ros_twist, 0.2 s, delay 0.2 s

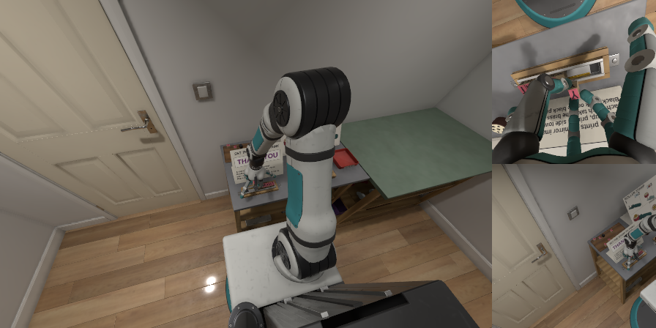R 441 21 61, -1 -1 -100, 93 37 -1, 21, tips 0 -19 146, 105 -34 135, 11 15 146, -11 15 146, -106 -34 135. Base. Camera 14 170 818, 59 -14 -80, -23 -97 0

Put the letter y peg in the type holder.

twist: {linear: {x: -0.017, y: -0.001, z: -0.021}, angular: {x: -0.01, y: 0.01, z: 0.00}}
gripper: {position: 0.018}
thumb: {thumb_x: 0.000, thumb_y: 0.000, thumb_z: 0.000}
index: {index_x: 0.000, index_y: 0.000, index_z: 0.000}
middle: {middle_x: 0.000, middle_y: 0.000, middle_z: 0.000}
ring: {ring_x: 0.000, ring_y: 0.000, ring_z: 0.000}
little: {little_x: 0.000, little_y: 0.000, little_z: 0.000}
cmd_vel: {linear: {x: 0.000, y: 0.000}, angular: {z: 0.00}}
